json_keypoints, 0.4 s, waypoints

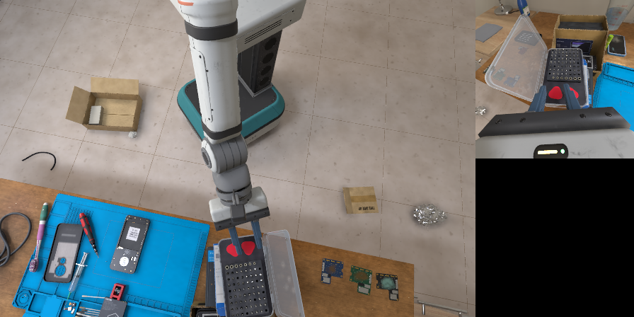R 371 662 911, 23 73 -64, 95 -30 0, 34. Camera 389 642 1514, -17 -25 -95, -83 55 1
{"arm": {"points": [343.3, 574.3, 988.4, 345.1, 670.3, 911.6, 396.5, 654.1, 911.3]}}

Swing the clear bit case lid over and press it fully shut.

{"arm": {"points": [328.7, 582.9, 1061.7, 344.8, 674.8, 985.6, 364.0, 669.2, 985.6]}}
